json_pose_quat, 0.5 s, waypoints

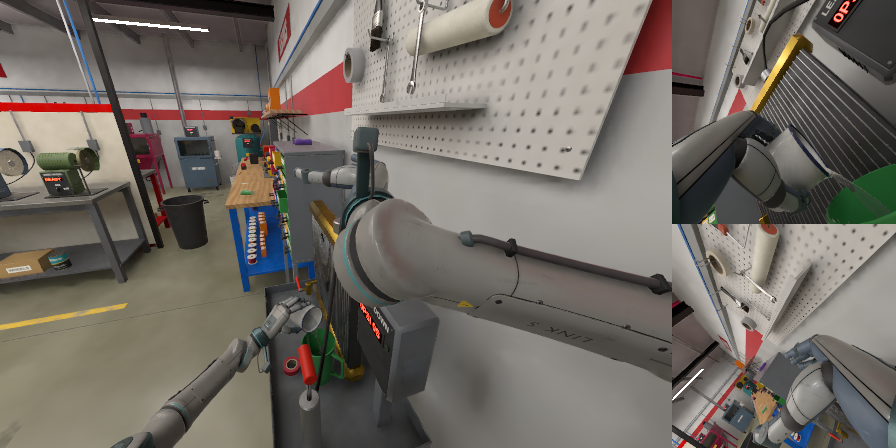R 521 99 756, 59 80 9, 80 -60 5, 93, tips 16 -10 122, 21 103 119, 4 105 123, -13 105 120, -28 102 98. L 737 245 222, 72 -57 -40, -34 21 -92, 75, tips 16 -2 123, 20 -92 122, 3 -91 123, -13 -89 119, -28 -89 104. Head 11 23. Camera 141 18 821, 90 18 -39, 19 -98 0
{"right": {"position": [0.521, 0.099, 0.756], "rotation": [0.317, -0.594, -0.318, -0.667], "gripper": 0.093, "thumb": [0.016, -0.010, 0.122], "index": [0.021, 0.103, 0.119], "middle": [0.004, 0.105, 0.123], "ring": [-0.013, 0.105, 0.120], "little": [-0.028, 0.102, 0.098]}, "left": {"position": [0.737, 0.245, 0.222], "rotation": [0.227, -0.383, 0.742, -0.501], "gripper": 0.075, "thumb": [0.016, -0.002, 0.123], "index": [0.020, -0.092, 0.122], "middle": [0.003, -0.091, 0.123], "ring": [-0.013, -0.089, 0.119], "little": [-0.028, -0.089, 0.104]}, "head": [0.192, 0.399]}

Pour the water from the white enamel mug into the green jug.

{"right": {"position": [0.520, 0.098, 0.756], "thumb": [0.015, -0.011, 0.122], "index": [0.022, 0.103, 0.119], "ring": [-0.012, 0.106, 0.120], "little": [-0.028, 0.101, 0.099]}, "left": {"position": [0.729, 0.236, 0.228], "rotation": [0.300, -0.335, 0.764, -0.463], "gripper": 0.060, "thumb": [0.017, -0.040, 0.116], "index": [0.020, -0.071, 0.123], "middle": [0.004, -0.074, 0.121], "ring": [-0.012, -0.084, 0.119], "little": [-0.028, -0.086, 0.106]}, "head": [0.191, 0.398]}
